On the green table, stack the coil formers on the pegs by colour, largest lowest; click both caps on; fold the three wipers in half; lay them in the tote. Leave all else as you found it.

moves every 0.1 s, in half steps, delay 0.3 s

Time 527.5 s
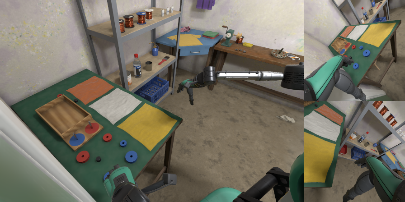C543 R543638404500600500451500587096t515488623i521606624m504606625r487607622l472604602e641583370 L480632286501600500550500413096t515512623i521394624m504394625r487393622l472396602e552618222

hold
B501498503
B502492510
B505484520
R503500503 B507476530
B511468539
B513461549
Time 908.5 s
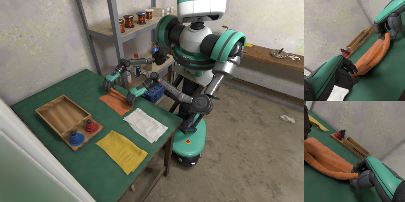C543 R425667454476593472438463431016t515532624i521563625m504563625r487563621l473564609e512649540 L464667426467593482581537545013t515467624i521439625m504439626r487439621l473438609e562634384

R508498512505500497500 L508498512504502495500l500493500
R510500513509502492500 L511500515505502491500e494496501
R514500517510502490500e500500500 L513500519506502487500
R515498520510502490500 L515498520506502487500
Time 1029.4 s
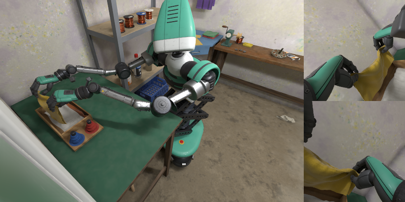C543 R343633402451574455445433450000t516542622i521557625m504558625r487553622l472555610e445642480 L378630379436574480571567522000t516457622i522444625m504444624r487448621l473446609e508631378

R495524491499498502500 L490520487
R493524489 L492522488
R492526491499500502500 L493524489
R495526493 L497526495501500498500
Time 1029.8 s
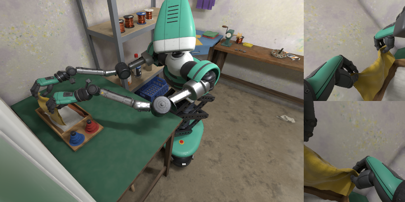C543 R342636401451574455445433450000t516542622i521557625m504558625r487553622l472555610e445642480 L377632377436574480570567522000t516457622i522444625m504444624r487448621l473446609e508632379

R498528496 L502528501501498496500
R501528498501500498500 L505526507502500494500e503504497
R503528503503500497500 L508524512501500493500e504502493
R506526505505500494500 L511520512502500491500e505504494
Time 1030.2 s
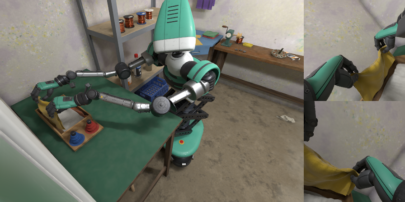C543 R341641399450574454446432450000t516542622i521557625m504558625r487553622l472555610e445642479 L376638375436574480571567523000t516457622i522444625m504444624r487448621l473446609e508633380

R508522509508500494500 L513518519503500490500
R510518513508500494500 L513516519503500490500
R512520517508500491500 L513518519503500490500
R512520517509500489500 L513520519503500490500
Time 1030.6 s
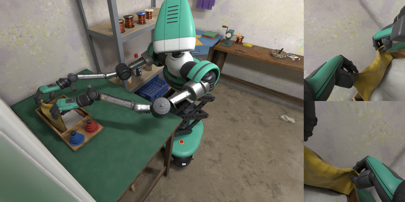C543 R341647399452576456444435449000t516542622i521557625m504558625r487553622l472555610e446644479 L378643377440578481574563523000t516457622i522444625m504444624r487448621l473446609e508634379

R512518517509500489500 L513520519505500488500
R513518516509500489500 L513518519505500488500
R513514516512500489500 L512516517505500488500
R510512513510500490500 L511514515503500490500
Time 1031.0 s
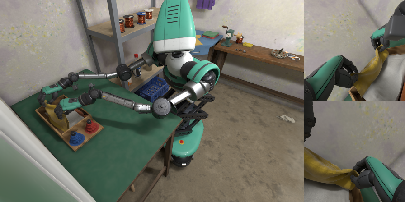C543 R344651403457582461440442445000t516542622i521557625m504558625r487553622l472555610e446646481 L381647381446583483579556525000t516457622i522444625m504445624r487448621l473446609e509636379

R508508509506498492500 L508510512502500491500
Ri499493498
R503500503501500498500
hold
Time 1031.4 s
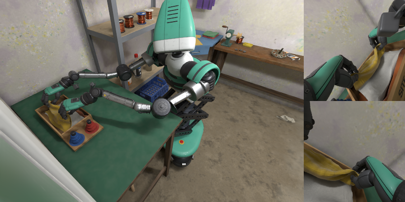C543 R346655406463587467436450441000t516542622i521557625m504558625r487553622l472555610e446647482 L383651385453587485583549526000t516457622i522444625m504445624r487448621l473446609e509636379

Rt501511496i500492497m500496498
hold
hold
hold
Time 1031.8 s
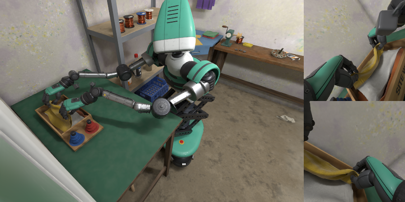C543 R347655406465588467436452441000t515542622i521557625m504558625r487553622l472555610e446648482 L384651385454588485584548526000t516457622i522444625m504445624r487448621l473446609e509636379

hold
hold
L500500503
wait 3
R503498505501500498500 L503500503501500498500
R507496511503500497500 L506502508503500497500
R510496516504500495500 L510506513502500494500
R513494519505500494500 L514508517502500491500
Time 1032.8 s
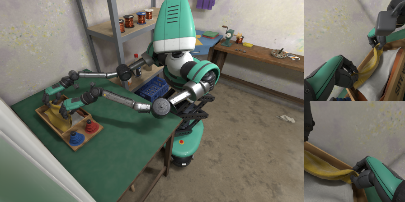C543 R347655406465588467436452441000t515542622i521557625m504558625r487553622l472555610e446648482 L384651385454588485583548526000t516457622i522444625m504445624r487448621l473446609e508636380

R515496520506500492500 L516510518503500490500
R515496520508500494500 L513510519503502490500
R513504519509500492500 L512512517505502488500
R513512516509500489500 L512514517505500488500
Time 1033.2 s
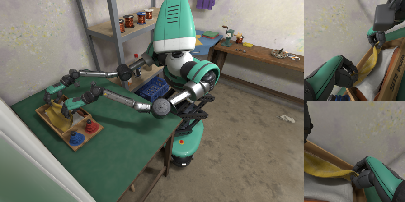C543 R349655409467589470434455440000t515542622i521557625m504558625r487553622l472555610e446649484 L385653388458590486585545527000t516457622i522444625m504445624r487448621l473446609e509637380

R510518513509500489500 L511516515503500490500
R510520510506500492500 L510518513503500490500
R506518508505500494500 L508516512502500491500
R506514505504500495500 L506512508502500494500
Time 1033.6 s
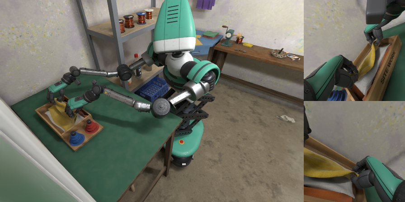C543 R351656413472593475432463437000t516542622i521557625m504558625r487553622l472555610e446650486 L388655391465593489589537528000t516457622i522444625m504445624r487448621l473446609e508637380

hold
hold
hold
hold
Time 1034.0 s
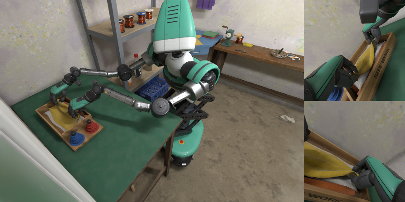C543 R353660415477595479430468436000t516542622i521557625m504558625r487553622l472555610e446650486 L390659394470595491591531528000t516457622i522444625m504445624r487448621l473446609e508637381

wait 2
R500498500t501506498i500495498m501498499r500502500l500502500 L500496500t500495498i499505498m501500500r500498500l500498500
R500496500t500494501i500503500m500504500r500509500l500508500 Lt499507501i499496500m500494501r500491500l499492500
R500494500t499492502m500503501r500507500l501506500 L502494501t499509502m500495501
Rt499485502i500510501m500508501r500509500l500507500 Lt499516503i500490501m500490501r500488500l499490500
R502496501t500486501i500511501m500509500r500510500l500510500 L502494501t499514502i500489501m500490501r500490500l500492500
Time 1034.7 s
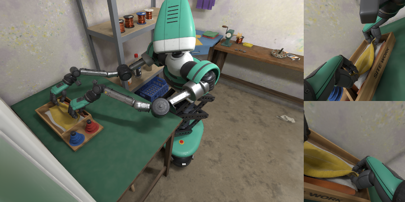C543 R353660415477595479430469436001t516542622i521557625m504558625r487555622l472557610e446650486 L390659394470595491591531528000t516458622i521444625m504444624r487446621l473445609e508637381

Rl500508500 Li500492500l501492500
Rt500496500i500503500l500506499 Lt500504500m500497500l501494500
R503496505 L503496505
R510492510l500501500 L508492509500498500500e501492496
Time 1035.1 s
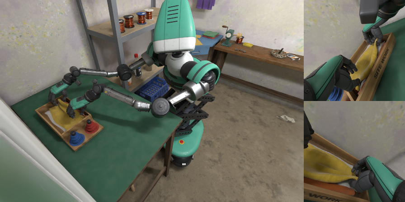C543 R353659415477595479430469436026t515527624i521568626m504567625r487567622l472568610e446650486 L390658394470595491591531528026t515474625i521432626m504432625r487432621l472433610e508637381

R516488518 L511486515e502492494
R518484522 L513478516
R515480520 L511476512
R511470512 L508470506
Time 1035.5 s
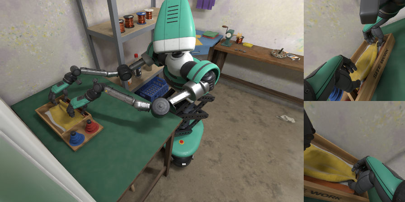C543 R354658416477595479430469436030t515524624i521569626m504569625r487570622l472572609e446651487 L391657395470595491591531529030t515476624i521431625m504431625r487431621l473428610e508637381

R509466505 L507468504
R509464502 L507466501
R505464497 L504468495
R504464493 L500468490
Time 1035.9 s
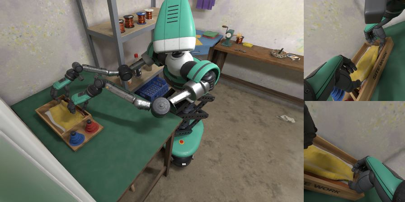C543 R357654420477595479430469436030t515524624i521569626m504569625r487570622l472572609e446653490 L393652397470595491590531529030t515476624i521431625m504431625r487431621l473428610e508635380

R503466490 L500468487
R503464490 L502468488
R503466490 L503468487
R503466490 L503470487
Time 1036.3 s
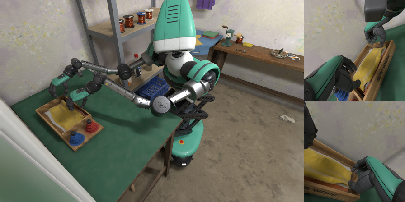C543 R358647419477595479430469436030t515524624i521569626m504569625r487570622l472572609e445650489 L394646396470595491590531529030t515476624i521431625m504431625r487431621l473428610e508632379

R504472493 L500476490
R502478494 L501482493
hold
hold
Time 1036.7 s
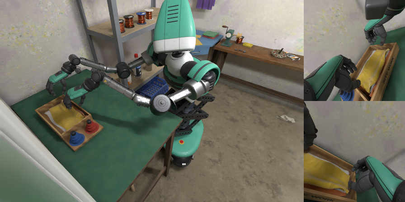C543 R359640417477595479430469436030t515524624i521569626m504569625r487570622l472572609e444646486 L394640393470595491591531529030t515476624i521431625m504431625r487431621l473428610e508629379

hold
R508492494t500497500i500503500m500503500r500502500l500503500 L509492492t500502500i500498500m500497500r500497500l500498500
R519484487500498500500t500492500i500508500m500508500r500508500l500508500 L521484484t500508500i500492500m500492500r500492500l500492500
R532474474t500487500i500513500m500513500r500512500l500513500 L534474471499498502500t500513500i500487500m500487500r500487500l500487500
R540468468r500510500 L543470463e529496456
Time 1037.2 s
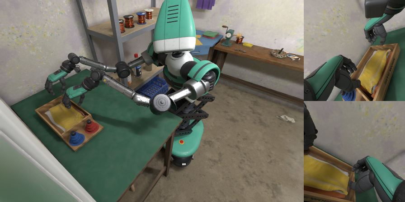C543 R359638416477595479430469436030t515524624i521569626m504569625r487570622l472572609e443644486 L394638393470595491591531529030t515476624i521431625m504431625r487431621l473428610e508628379

R543466463499498502500r500506500 L547466459
R544468466t500499500i500499500m500499500r500501500l501499500e501494493 L550466458500498500500t501500500i500501500m500501500r501500500l500501499
R545470467499498502500t500496500i500504500m500504500r500504500l500504500e500494497 L552470462t500504500i500496500m500496500r500496500l500496500
R548472470499498502500t500490500i500510500m500510500r500510500l501507499 L556476466499498502500t500510500i500490500m500490500r500490500l500494499
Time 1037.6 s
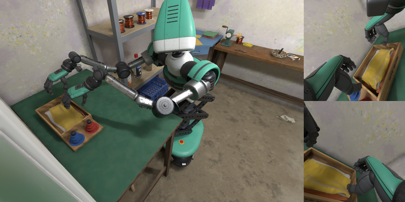C543 R364634412477595479430469435053t515513624i521581626m504581625r487581622l472584610e444644483 L400634387470595490590532530053t515487625i521419625m504419625r487419621l473416610e511628373

R553480471t500487500i500514500m500513500r500513500l500509497 L560482469500496500500t500514500i500487500m500486500r500487500l500491498
R555482471500498500500m500509500l500508497e500500503 L562482469500496500500i500491500l500492497
R557484475500496500500e498500506 L563486471500496500500l499493497
R556484476e501502498 L564486473500496500500m500499500l500496498
